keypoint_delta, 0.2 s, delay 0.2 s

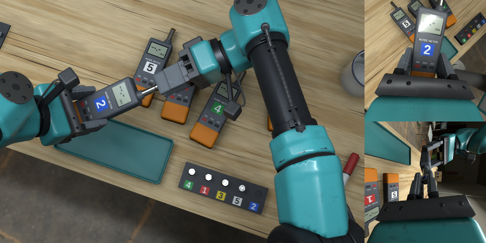R -31 744 227, -90 27 -35, -26 -96 -9, 12. L -167 772 187, 67 69 27, 36 1 -93, 55. Camera 920, 0 98 21, 100 0 0

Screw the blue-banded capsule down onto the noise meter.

R500499500503511500496492501 L500499500496502509503502490
